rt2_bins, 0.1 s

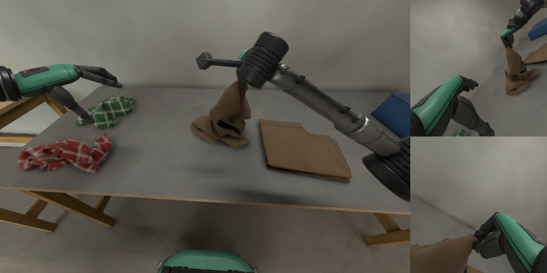R 597 -90 251, 50 -8 -86, 85 -15 50, 0, tips 16 36 124, 22 50 126, 5 49 126, -12 47 122, -28 88 110. L 468 292 250, 40 -29 -87, -72 50 -49, 96, tips 15 12 123, 21 -106 124, 4 -106 125, -13 -107 122, -28 -104 102. Base. Head 3 36. Camera 165 5 446, 69 4 -72, 5 -100 -1

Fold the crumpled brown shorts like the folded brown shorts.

0 128 129 133 129 125 130 255 128 128 128 128 128 128 128 128 128 128 128 128 128 128 128 128 128 128 128 128 128 0 128 128 128 128 128 128 128 128 128 128 128 128 128 128 128 128 128 128 128 128
